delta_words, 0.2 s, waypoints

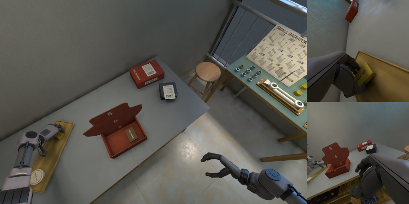R 253 712 12, -85 50 -15, -17 0 98, 45, tips 15 17 124, 23 77 125, 5 76 125, -13 77 121, -35 78 110. L -636 879 214, -32 93 19, -50 0 -87, 36, tips 15 -20 124, 23 -71 126, 5 -71 126, -12 -65 121, -32 -66 110. Base. Head 0 63. Camera 905, 0 89 45, 100 0 0

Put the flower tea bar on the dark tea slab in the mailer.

R right 0 tipaway 0 open 1t500500500i500501500m500500500r500500500l500500500 L left 1 up 60 tipaway 0 close 14t501485497i499509498m500507498r500501500l501502499 B500500500 E503500
